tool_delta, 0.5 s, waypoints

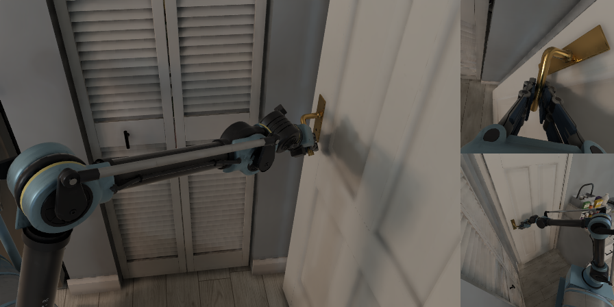R 238 819 987, 45 65 61, 87 -47 -15, 15. Camera 1789, 1 66 75, 100 -1 0

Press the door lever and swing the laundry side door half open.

R471382338516478445486
